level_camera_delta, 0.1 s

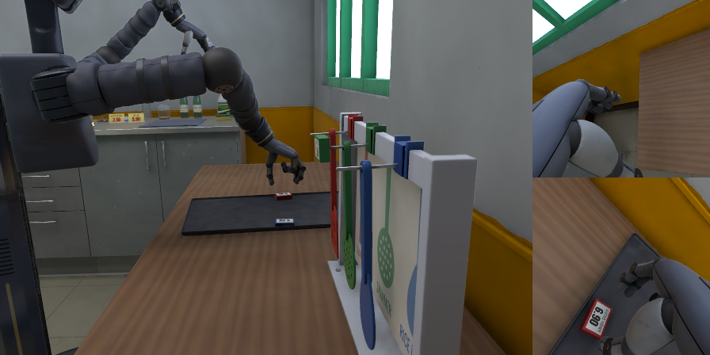R 45 313 1229, 0 100 0, 98 0 20, 60, tips 15 9 124, 24 84 125, 7 84 125, -10 40 66, -21 39 60. L -246 -61 1569, 0 100 0, -90 0 -44, 96, tips 15 12 123, 21 -106 124, 4 -106 125, -13 -107 122, -28 -104 102. Base. Camera 377, -1 24 97, 100 3 0

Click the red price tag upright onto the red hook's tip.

R498501505500499501501t500500500i501501500m500501500r500500500l500500500 L500500499 B500500500
